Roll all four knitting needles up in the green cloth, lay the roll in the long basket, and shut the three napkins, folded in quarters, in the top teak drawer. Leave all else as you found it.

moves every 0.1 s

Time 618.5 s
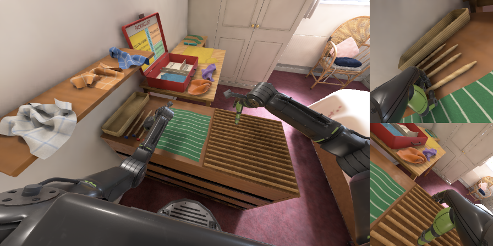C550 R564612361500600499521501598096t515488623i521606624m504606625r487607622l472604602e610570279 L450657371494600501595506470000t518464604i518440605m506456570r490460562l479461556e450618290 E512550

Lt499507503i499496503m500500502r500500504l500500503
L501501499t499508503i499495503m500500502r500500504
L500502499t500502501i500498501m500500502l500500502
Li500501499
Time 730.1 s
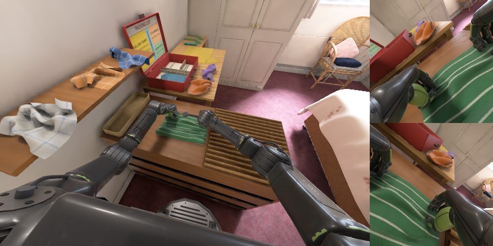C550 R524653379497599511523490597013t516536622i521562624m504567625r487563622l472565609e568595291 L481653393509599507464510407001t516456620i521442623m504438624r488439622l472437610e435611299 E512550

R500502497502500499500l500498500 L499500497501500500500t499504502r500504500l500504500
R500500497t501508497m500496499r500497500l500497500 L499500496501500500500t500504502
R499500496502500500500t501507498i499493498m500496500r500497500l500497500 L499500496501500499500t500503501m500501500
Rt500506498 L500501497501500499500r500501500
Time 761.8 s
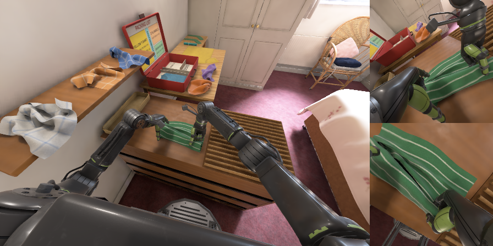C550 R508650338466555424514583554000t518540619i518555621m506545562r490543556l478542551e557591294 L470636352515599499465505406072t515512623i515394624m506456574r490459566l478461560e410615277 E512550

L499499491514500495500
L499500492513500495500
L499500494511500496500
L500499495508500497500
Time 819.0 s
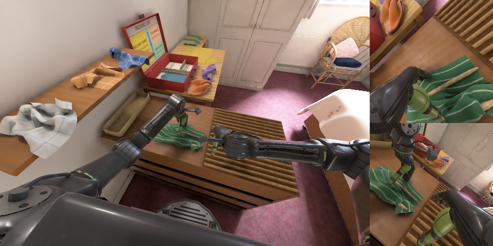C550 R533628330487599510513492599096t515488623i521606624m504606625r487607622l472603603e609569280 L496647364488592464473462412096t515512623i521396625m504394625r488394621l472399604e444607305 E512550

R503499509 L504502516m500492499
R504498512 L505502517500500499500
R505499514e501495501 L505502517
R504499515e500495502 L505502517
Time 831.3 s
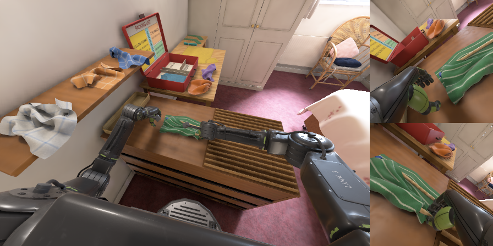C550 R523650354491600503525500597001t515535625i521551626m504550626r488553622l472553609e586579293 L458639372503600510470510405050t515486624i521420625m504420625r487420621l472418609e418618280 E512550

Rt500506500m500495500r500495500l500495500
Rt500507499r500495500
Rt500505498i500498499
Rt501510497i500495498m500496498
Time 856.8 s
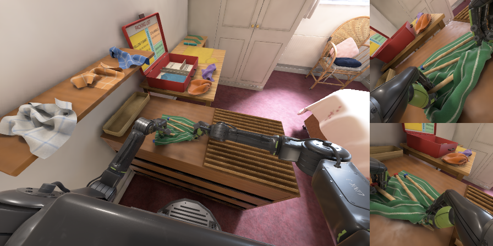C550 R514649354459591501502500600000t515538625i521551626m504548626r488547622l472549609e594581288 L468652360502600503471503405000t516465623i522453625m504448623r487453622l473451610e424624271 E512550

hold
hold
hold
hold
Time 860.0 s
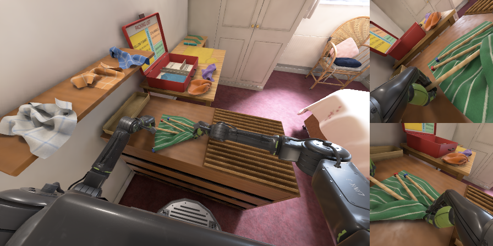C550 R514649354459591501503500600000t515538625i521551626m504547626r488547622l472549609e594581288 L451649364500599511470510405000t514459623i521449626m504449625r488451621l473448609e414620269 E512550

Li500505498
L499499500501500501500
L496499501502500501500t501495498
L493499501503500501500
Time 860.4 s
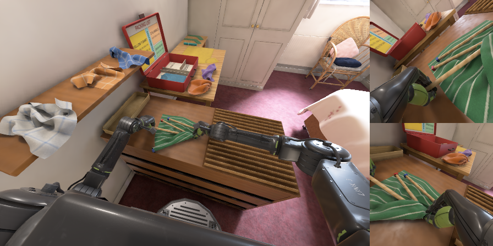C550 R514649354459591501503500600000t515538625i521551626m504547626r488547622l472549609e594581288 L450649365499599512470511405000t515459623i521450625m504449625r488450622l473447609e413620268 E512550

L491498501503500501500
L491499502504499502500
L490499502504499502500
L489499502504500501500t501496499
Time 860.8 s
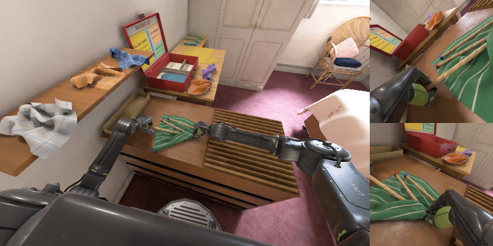C550 R514649354459591501502500600000t515538625i521551626m504547626r488547622l472549609e594581288 L446649366497598517471515406000t515459623i521450625m504449625r488450622l473447609e412620267 E512550

L488498503505500501500t501497499
L489499503505499502500
L490499503504499502500
L490499502503500501500
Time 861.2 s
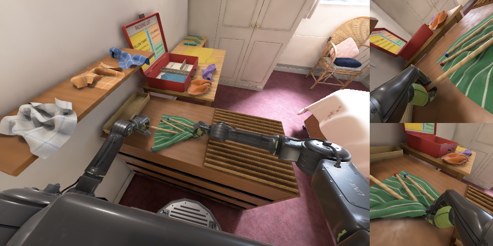C550 R514649354459591501502500600000t515538625i521551626m504547626r488547622l472549609e594581288 L441649368495597523471521407000t514459623i521450625m504449625r488450622l473447609e410619264 E512550

L491499502503500501500
L493499502
L495499502502500500500
L497499503
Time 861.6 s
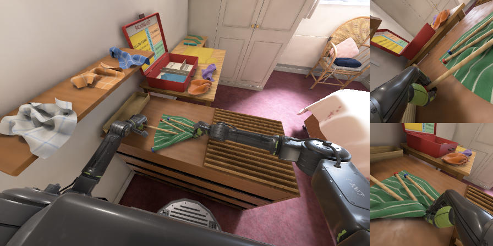C550 R514649354459591501502500600000t515538625i521551626m504547626r488547622l472549609e594581288 L437650369494596526471523407000t514459623i521450625m504449625r488450622l473447609e408618264 E512550

L498501504
L500502505
L501503506
L501502506
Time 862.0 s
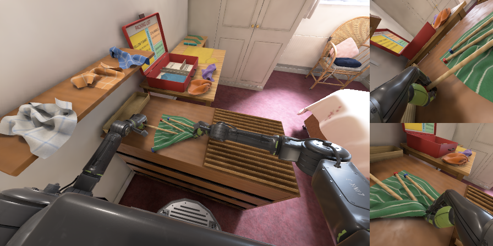C550 R514649354459591501502500600000t515538625i521551626m504547626r488547622l472549609e594581288 L437651371494596527471524408000t514459623i521450625m504449625r488450622l473447609e409618265 E512550

L501501505
Lt501498499i499502499m500499500r500498500l500499500
L501499500t501501500i500497499m500496500r500495500l500496500
Lt501505501i500492500m500493500r500492500l500494500
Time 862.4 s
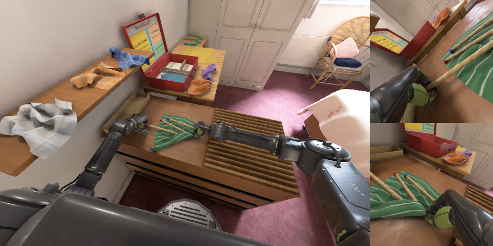C550 R514649354459591501502500600000t515538625i521551626m504547626r488547622l472549609e594581288 L437652373494596527471524408000t514460623i521449625m504448625r488448621l473446609e409618267 E512550

Lt501505502m500494501r500493500l500493500
Lt500504501l500496500
Lt500503500i500497500m500497500r500496500l500496500
Lt500505500i500495500m500495500r500495500l500495500
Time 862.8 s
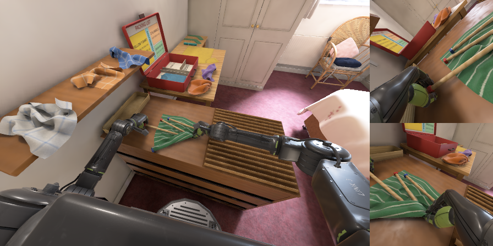C550 R514649354459591501502500600000t515538625i521551626m504547626r488547622l472549609e594581288 L437652374494596527471524408007t515464624i521442625m504442625r488441621l473439609e409618267 E512550

Li500496500l500496500
hold
Lt500504500i500498500m500498500r500498500l500498500
Lt500508500i500496500m500496500r500496500l500496500
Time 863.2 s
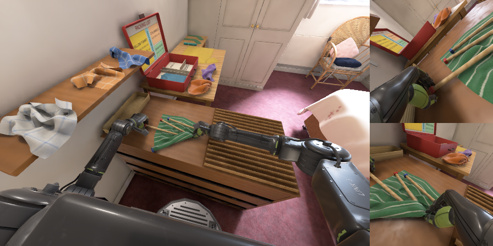C550 R514649354459591501503500600000t515538625i521551626m504547626r488547622l472549609e594581288 L437652374494596527471524408016t515468624i521437625m504437625r488437621l472434609e409618267 E512550

Lt500509500i500496500
Lt500508501
Lt500508501i500497500m500497500r500497500l500497500
Lt500510501i500496500m500495500r500495500l500495500
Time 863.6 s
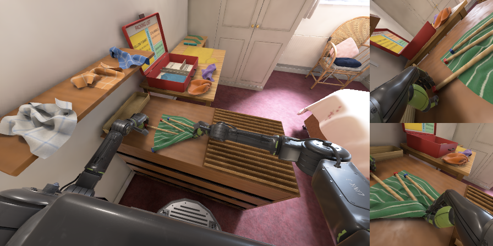C550 R514649354459591501503500600000t515538625i521551626m504547626r488547622l472549609e594581288 L437651374494596527471524408026t515474624i521433625m504433625r488432621l472430609e409618267 E512550

Lt500510501i500496500m500496500
Lt501510501
Lt501510501i500497500m500498500r500498500l500498500
Lt501513500i500496500m500496500r500496500l500496500
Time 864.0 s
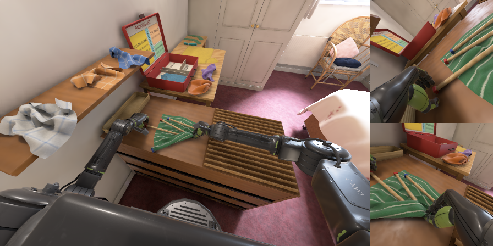C550 R514649354459591501502500600000t515538625i521551626m504547626r488547622l472549609e594581288 L437651374494596527471524408034t515478624i521428625m504429625r488428621l472426609e409618267 E512550

Lt501513500
Lt501512500
Lt501512500i500497500m500497500r500497500l500497500
Lt501513500i500495500m500495500r500495500l500495500
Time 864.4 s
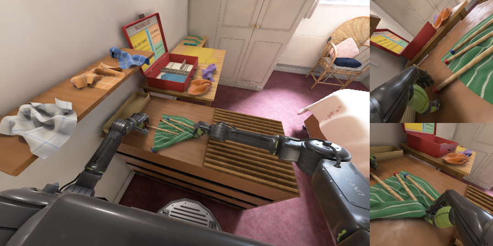C550 R514649354459591501502500600000t515538625i521551626m504547626r488547622l472549609e594581288 L437651374494596527471524408044t515484624i521425625m504425625r488424622l472422609e409618267 E512550

Lt501513500i500496500m500496500r500496500
hold
Lt501510501
L502501496
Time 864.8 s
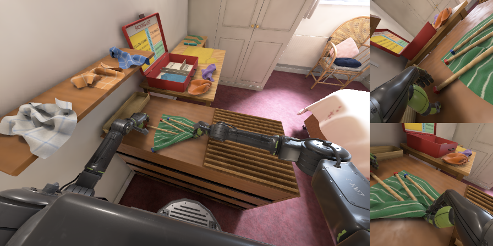C550 R514649354459591501502500600000t515538625i521551626m504547626r488547622l472549609e594581288 L437651374494596527471524408052t515488624i521421625m504421625r488420621l472418609e409618267 E512550

L505499494t501508501
L510494491
L514488489t502502500
L516483489t501495500
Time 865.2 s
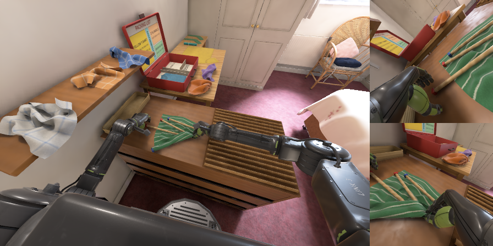C550 R514649354459591501502500600000t515538625i521551626m504547626r488547622l472549609e594581288 L440649371494596527470524408059t515495625i521421625m504421625r488420621l472418609e410619266 E512550

L517483488t500492500
L516485489t499493500
L513487491t499495500
L508491495
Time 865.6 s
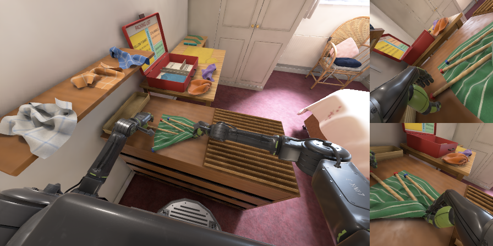C550 R514649354459591501502500600000t515538625i521551626m504547626r488547622l472549609e594581288 L447642367494596527471524408051t515487625i521421625m504421625r488420621l472418609e412621265 E512550

L503496498
hold
hold
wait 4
R501499499500501499500l500501500 L501498500
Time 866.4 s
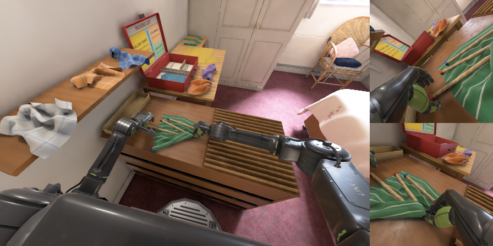C550 R514649354459591501503500600000t515538625i521551626m504547626r488547622l472549609e594581288 L448641366494596527471524408050t515486625i521421625m504421625r488420621l472418609e413621265 E512550

Rt500509497i500495498m500501499r500503500l500503500 L503498500t500501500i500499500m500499500r500499500
R502498498500502498500t500499499i500506500m500511500r500511501l500508500 L504498500499500500500
R503498498500502497500t500500499i500505500m500509500r500509500 L504497501l500499500
R502499498500502497500t500488499i499516500m500517500r500512500l500516500 L504497501
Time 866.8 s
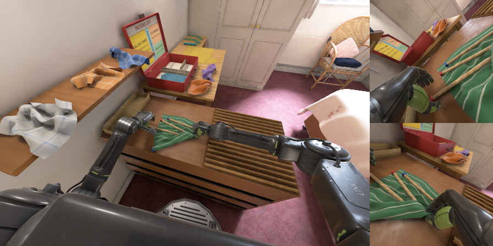C550 R515648354463593502505500600004t515537624i521556626m504556625r488556622l472556609e594581288 L449641367494596526471523407051t515486625i521420625m504420625r488419621l472417609e414621266 E512550

R502499499500502497500t500495500i499507500m500506500r500506499l500506500 L504497501499500500500
R503499498500502497500t500488500i500512499m500512500r500513500l501512500 L505497502
R503498498500502497500t500495500i500504499m500504500r500507500l501506500 L505497502499500499500t500501500i500499500m500499500r500499500l500499500
R502499498500502497500t500490500i500510500m500510500r500510500l500511500 L505497501
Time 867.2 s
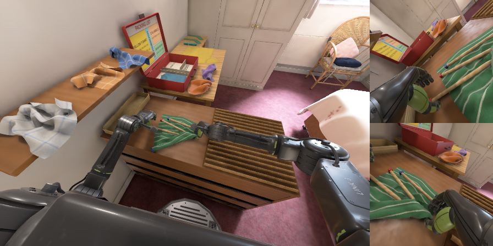C550 R516649354467594503508500600026t515526624i521567625m504568625r487568622l472569609e593581288 L450640368495597525471522407052t515487625i521420625m504420625r488419621l472417609e415621268 E512550

R501499499500502497500t500496500i500504500m500504500r500504500l500506500 L505497501t500501500r500499500
R501499498t500492500i500508500m500508500r500508500l500508500 L506497502499500500500
R502498498500501498500t500495500i500504500m500504500r500505500 L506496502t500501500i500499500m500499500r500499500l500499500
R502497499499501497500t500493500i500506500m500506500r500507500l500506500 L505496502499500499500
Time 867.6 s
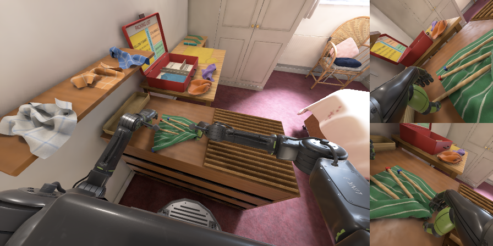C550 R517648353471596503511500599043t515518624i521576625m504576625r487577622l472579610e593581289 L453639369495597523471521407054t515488625i521419625m504418625r488418621l472416609e416621270 E512550

R501496499499501497500t500495500i500505500m500504500l500505500e497494504 L505496502t500501500
R501496498500501498500t500495500i500505500m500505500r500505500l500505500e498494504 L506496502499500499500
R501496498500501498500t500495500i500504500m500505500r500504500l500504500 L506497502t500501500i500499500m500499500r500499500
R501496498500501498500t500496500i500504500m500504500r500504500l500504500 L506497502499501500500
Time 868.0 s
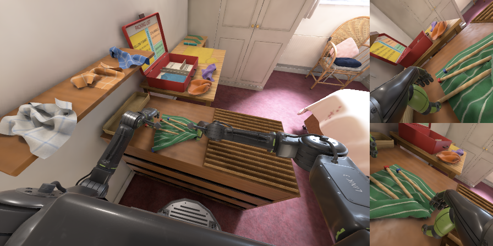C550 R517647353474597503512500599056t515511624i521582625m504582625r487583622l472585610e592579290 L455638370497598522471520406055t515488625i521418625m504418625r488417621l472415609e418621273 E512550

R501494498500501498500t500497500 L505496502499501500500l501499500
R501493497500502497500 L505497502
R501491496500502496500 L505497501499500499500t500501500i500499500r500499500
R500488495501502496500 L505496501
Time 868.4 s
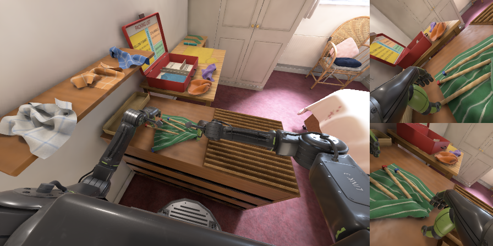C550 R518645352478598503514500599060t515509624i521584625m504584625r487584622l472587610e591577291 L457638371497598520470519406056t515489625i521417625m504417625r488417621l473414609e419620275 E512550

R499487494501503496500 L504497502m500499500
R499485494501503495500 L504497501499500500500
R499484494501503495500 L504497501t500501500i500499500r500499500l500499500
R499485493501503496500 L504497501
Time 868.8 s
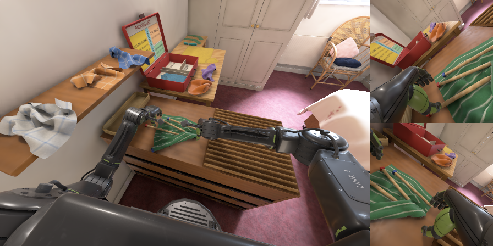C550 R518638350486599506519497598060t515509624i521584625m504584625r487584622l472587610e590575293 L459637372498598519470518406058t515490625i521416625m504417625r487416621l473413609e421620277 E512550

R499487493501502496500 L503498501m500499500
R500488495501502496500 L503498500
R500491496 L502498500499500499500
R500495497500501499500
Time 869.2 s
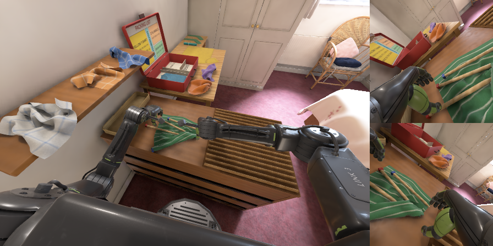C550 R517634348490599508522495598060t515509624i521584625m504584625r487584622l472587610e589573294 L460636373499598518471517406059t515490625i521416625m504416625r487415621l473413609e421620278 E512550

L501499499500500500500
hold
hold
hold
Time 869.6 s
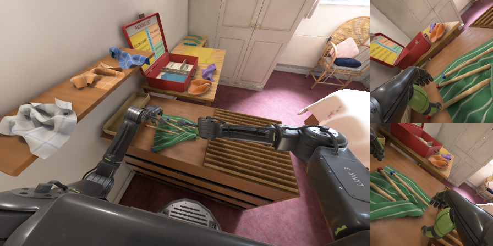C550 R517634348491599508522495597060t515509624i521584625m504584625r487584622l472587610e588573294 L460636373499598518471517406059t515490625i521416625m504416625r487415621l473413609e421620278 E512550

hold
hold
hold
R500500502498500500500t500501500i500499500r500498500l500497500e496496503
R499501504496501500500t500506500i500497500m500499500r500496500l500495500
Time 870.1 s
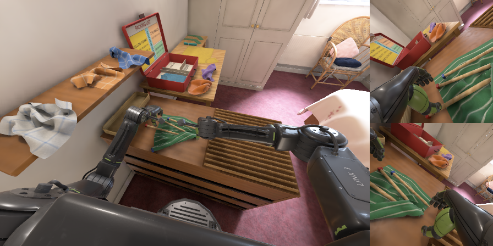C550 R517634348491599506522496597059t515510624i521584625m504584625r487584622l472586610e588572295 L460636373499598518471517406059t515490625i521416625m504416625r487415621l473413609e421620278 E512550

R498502506495501501500t500504500i500496500m500496500l500497499
R498503506494502501500t500504500i500498500m500498500r500496500l500496499
R498504507493502501500t500503500i500496500m500496500r500497500
R498504508493502500500i500498500m500499500r500496500l500496500
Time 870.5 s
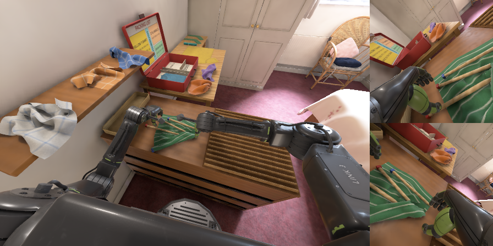C550 R516636351490599497524505597051t515515624i521580625m504581625r487579622l472580609e584572296 L460637373499598518471517406059t515490625i521416625m504416625r487415621l473413609e421620278 E512550

R498504508493502500500t500507500i500496500m500498500r500497500
R498504508493502501500t500504500i500495500m500495500r500495500l500496500
R498505508493502501500t500503500i500495500
R499505507494502501500t500503500i500495500m500495500r500496500l500496500
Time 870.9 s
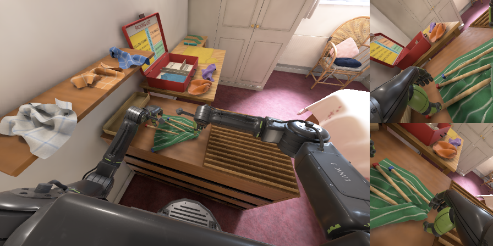C550 R515638354489599487527515595041t515520624i521575625m504577625r487574622l472576609e579572298 L460637373499598518471517406059t515490625i521416625m504416625r487415621l473413609e422620278 E512550

R499505506495502501500t500500501i500499500m500498500
R499506506496501501500t500504500i500498500m500499500r500496500l500496500
R499506504497501500500t500504500i500496500m500495500
R500506503498501500500t500504499i500498500m500498500
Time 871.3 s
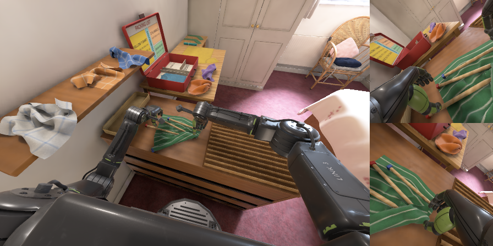C550 R514641357487597480529523593035t515522625i521572625m504573625r487570622l472572609e575574299 L460637373499598518471517406059t515490625i521416625m504416625r487415621l473413609e422620278 E512550

R501506502t500508498i500496499m500497499
R501507501500500500500t500502500i500499500m500499500
R502508500t500504500i500498500m500498500
R501509500t500497501i500502501m500501501
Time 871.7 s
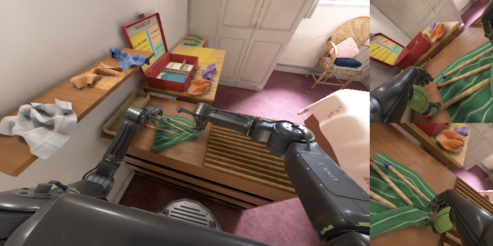C550 R514645358488597478529524592026t515528624i521568625m504569625r487569622l472571609e574575299 L460637373499598518471517406059t515490625i521416625m504416625r487415621l473413609e422620278 E512550

R501509500i500500501m500499500e497502500
R501509501
R501506501i500499500
R501505499
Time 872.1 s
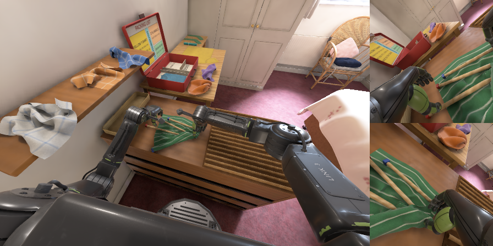C550 R515649358487597478529524592028t515526624i521568626m504569625r487569622l472571609e572577299 L460637373499598518471517406059t515490625i521416625m504416625r487415621l473413609e422620278 E512550

hold
hold
Rt500501500i500498500m500499500r500498500l501499500
Rt500505500i500494500m500495500r500494500l501495500
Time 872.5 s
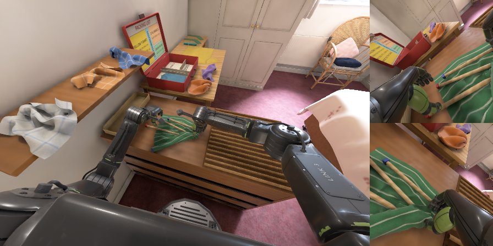C550 R515650358488597479529524593027t515526624i521568626m504568625r487568622l472571609e572577299 L460637373499598518471517406059t515490625i521416625m504416625r487415621l473413609e422620278 E512550

Ri500494500
Rt500505500i500493500m500495500r500494500l500495500
R500499499t500505500i500493500m500495500r500494500l500496500
Rt500505500i500493499m500495500r500494500l500496500
